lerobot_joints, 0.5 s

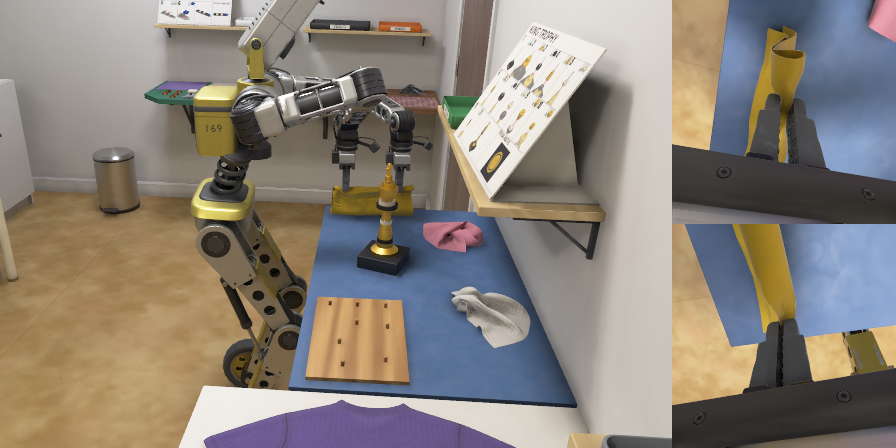R joints 110 2 -117 112 -79 59 103, 303 32 101, 0 0 -100, -2 -100 0, 2. L joints 85 17 -94 85 -94 84 67, 465 31 100, 0 0 -100, -2 -100 0, 9. Torso joints 389. Base. Camera 204 -1715 751, 4 91 -41, 100 -3 2
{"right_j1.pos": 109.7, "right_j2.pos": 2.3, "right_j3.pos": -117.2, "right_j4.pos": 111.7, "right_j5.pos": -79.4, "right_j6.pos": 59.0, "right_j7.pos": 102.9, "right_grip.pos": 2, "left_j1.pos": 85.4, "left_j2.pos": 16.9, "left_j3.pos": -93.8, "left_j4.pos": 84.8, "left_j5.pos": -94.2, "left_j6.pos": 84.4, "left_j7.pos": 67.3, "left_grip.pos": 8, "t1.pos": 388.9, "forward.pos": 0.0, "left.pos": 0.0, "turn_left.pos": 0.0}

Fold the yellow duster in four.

{"right_j1.pos": 109.8, "right_j2.pos": 3.0, "right_j3.pos": -118.4, "right_j4.pos": 112.8, "right_j5.pos": -80.2, "right_j6.pos": 57.8, "right_j7.pos": 103.1, "right_grip.pos": 0, "left_j1.pos": 85.0, "left_j2.pos": 15.5, "left_j3.pos": -94.1, "left_j4.pos": 83.7, "left_j5.pos": -94.5, "left_j6.pos": 84.1, "left_j7.pos": 67.7, "left_grip.pos": 4, "t1.pos": 389.1, "forward.pos": 0.0, "left.pos": 0.0, "turn_left.pos": 0.0}
